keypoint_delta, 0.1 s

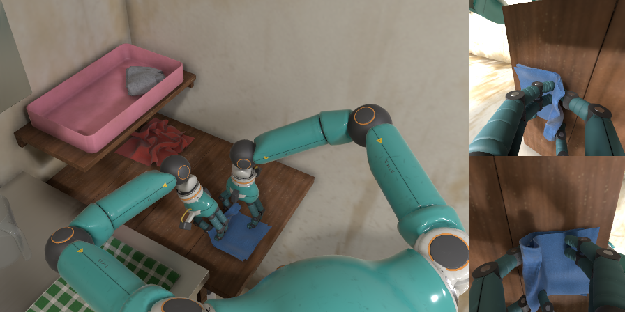R 33 1005 835, -2 100 1, 86 2 -51, 56, tips 0 -37 146, 12 36 147, -12 36 147. L -22 988 759, 44 89 -10, -77 44 46, 1, tips 0 22 145, 12 4 144, -12 5 144. Base. Camera 1848, 1 68 73, 100 -2 0

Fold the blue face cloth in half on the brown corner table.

R500500499497500502505500498t500498500i500502500m500502500 L500500500503498498496502502t500489496i500506497m500506497 B500500500
